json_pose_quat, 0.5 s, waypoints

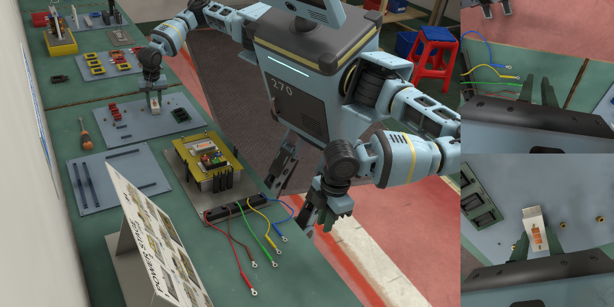R 322 -549 25, -1 -1 -100, 91 -42 -1, 33. L 403 390 143, 1 0 -100, 32 95 0, 17. Base. Camera 1075 756 911, -54 -59 -61, -76 65 3
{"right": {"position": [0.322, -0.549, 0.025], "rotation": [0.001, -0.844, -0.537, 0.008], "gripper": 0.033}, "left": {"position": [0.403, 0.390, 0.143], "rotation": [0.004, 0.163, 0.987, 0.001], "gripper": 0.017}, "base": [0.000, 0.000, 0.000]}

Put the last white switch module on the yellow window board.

{"right": {"position": [0.324, -0.538, 0.059], "rotation": [0.001, -0.844, -0.537, 0.003], "gripper": 0.000}, "left": {"position": [0.404, 0.390, 0.143], "rotation": [0.005, 0.163, 0.987, 0.001]}}
